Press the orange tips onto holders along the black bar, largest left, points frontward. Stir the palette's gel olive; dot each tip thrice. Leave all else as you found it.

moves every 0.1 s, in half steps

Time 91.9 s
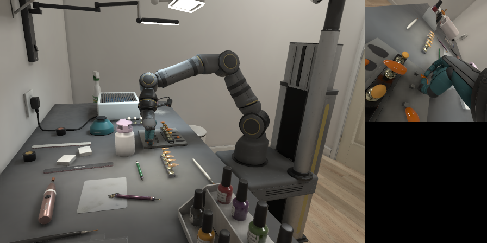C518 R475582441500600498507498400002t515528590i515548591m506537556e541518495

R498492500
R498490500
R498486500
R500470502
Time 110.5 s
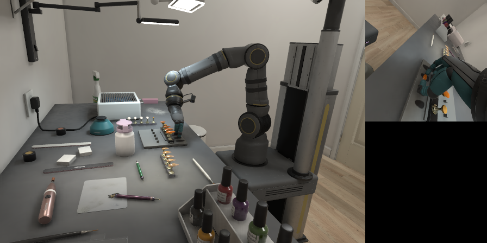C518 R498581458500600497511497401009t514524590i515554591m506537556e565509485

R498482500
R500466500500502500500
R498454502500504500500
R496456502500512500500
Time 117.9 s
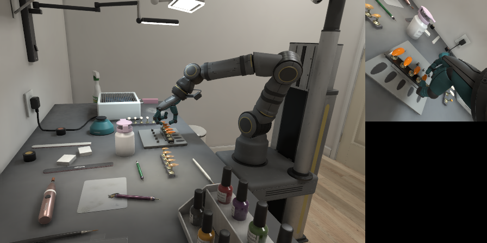C518 R486574467500600501404500472013t514522590i515557591m506537556e585516456

hold
Rm500500504
Ri500501500m500500503
hold
Rm500500502
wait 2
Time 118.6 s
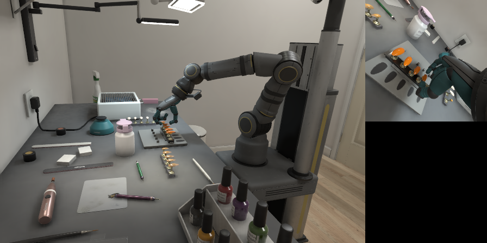C518 R486574467500600501404500472015t514520590i515559591m506537562e585516456

R498496500
R498490500
R500482500
R500478502
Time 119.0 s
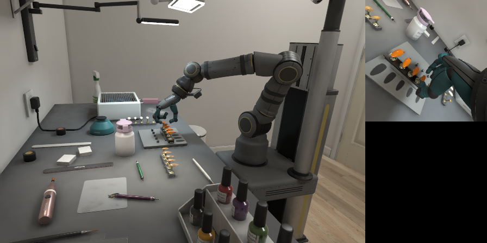C518 R486572467500600500404500472015t514520590i515559591m506537562e585516456

R500472502
R500470504
R508470517500502498500
R519474534500502496500e503504492
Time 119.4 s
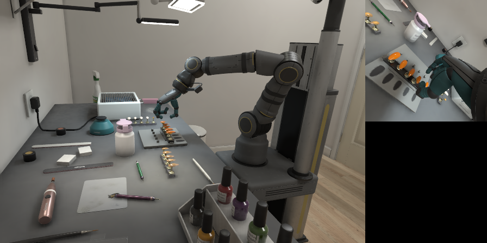C518 R487567468500600500404500472015t514520590i515559591m506537562e586516456

R531474555501500494500
R540472569501500492500
R540472569
R533476559501500494500
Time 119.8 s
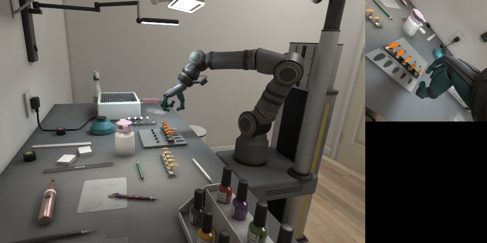C518 R493563479503600501404503472015t514520590i515559591m506537562e586516455

R522484538
hold
hold
R498500502
hold
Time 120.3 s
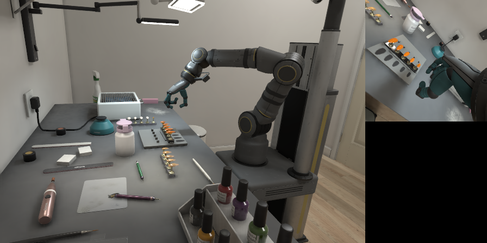C518 R495561482505600502404505472015t514520590i515559591m506537562e587516456

hold
Rt503501501i499503502m500500501
Rt521513503i499518506m499499513
Rt537529496i501541503m498524538
Rt539544484i505549496m497568537
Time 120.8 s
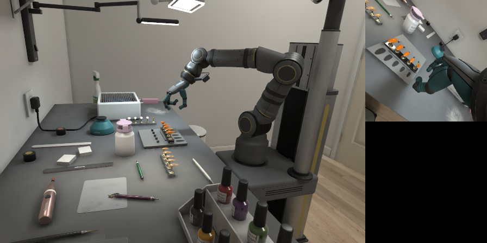C518 R495561482505600502404505472014t532529594i513576598m505537577e587516456

Rt522551473i506544484m499586514
Rt498545472i507525485m500569491
Rt490528482i505511491m501534484
Rt492511493i504502498m501507495
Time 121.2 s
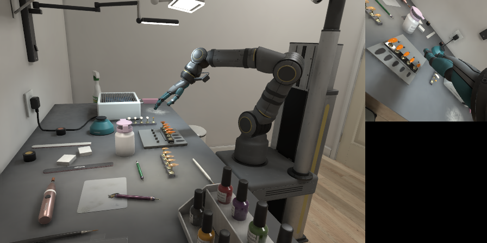C518 R495561482505600502404505472026t553583565i521619583m503622592e587516456

Rt496499503i503494506m500485509
Rt494491511i502488511m500437512
Rt486485514i502478516m501414480
Rt481484513m501430453
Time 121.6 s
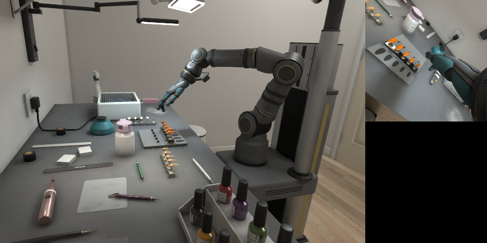C518 R495561482505600502404505472000t544578573i524608593m503567603e587516456

Rt484489506
Rt491496501i500493503
Rt496498499i500495502
Rt499497501m500500497
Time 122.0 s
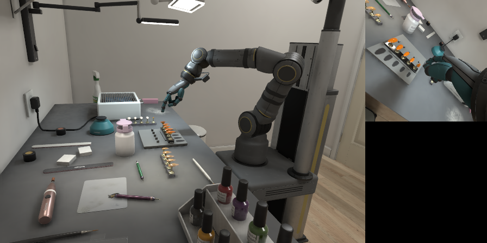C518 R495561482505600502404505472000t529569579i525595600m505534556e587516456

R498506500t499497501
R498516500
R498522500
hold
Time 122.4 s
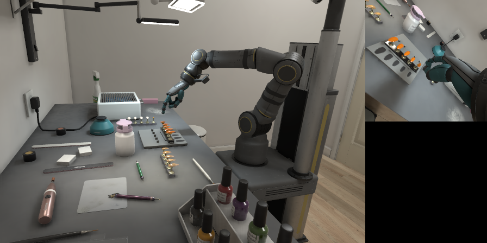C518 R495563482505600502404505472000t527566579i525592601m505534554e587516456

hold
R500502502
hold
hold
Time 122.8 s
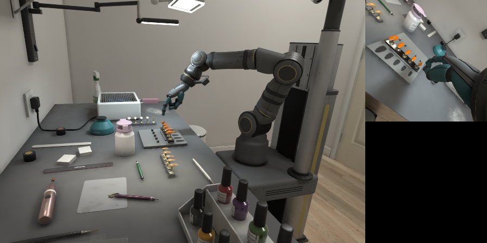C518 R495564482505600502404505472000t527566579i525592601m505534554e587516456

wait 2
R498508496
R497514492e497504492
R499522490
R499524492
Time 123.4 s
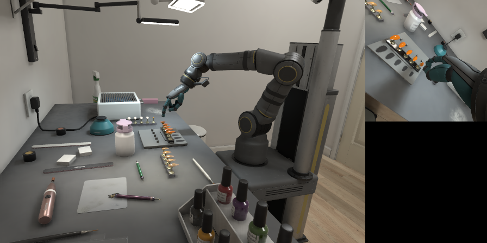C518 R495566481505600502404505472000t527566579i525592601m505534554e587516455

R499522494
R498518498
R498514500
hold
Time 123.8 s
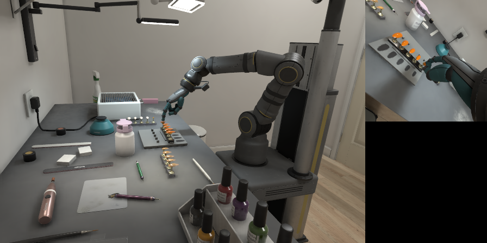C518 R495569480505600502404505472000t527566579i525592601m505534554e587516455

R498506500
Ri499499501
hold
R500502500500500498500
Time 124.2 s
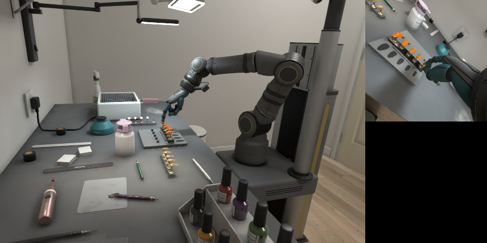C518 R495570480504600502404505472000t527566579i524593602m505534554e587516455

hold
hold
hold
R498498502
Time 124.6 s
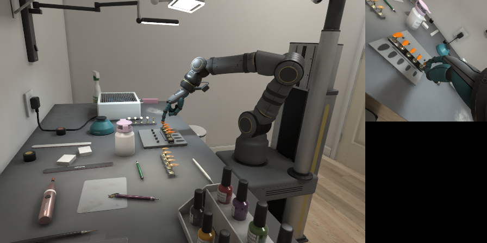C518 R495570480505600501404505472000t527566579i524593602m505534554e587516455

R498494500
R500490496i500499500
R503488486
R510490473
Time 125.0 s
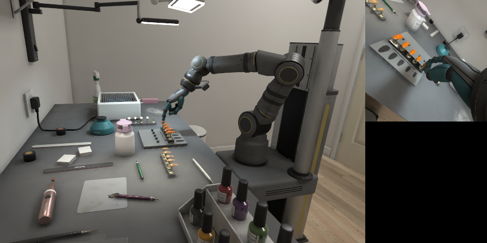C518 R495568479505600502404505472000t527566579i524592602m505534554e587517455

R513492463
R513498467
R508502475
R503508488
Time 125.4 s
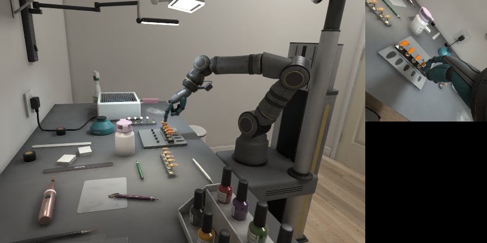C518 R498568474505600502404505472000t527566579i524592602m505534554e591519452

R501510494
R500510498
R500508500
R498506500
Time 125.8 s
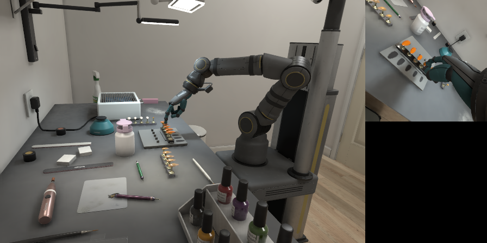C518 R498570473505600502404505472000t527566579i524592602m505534554e591519452

hold
R498504502
Ri501500500e497504494
hold
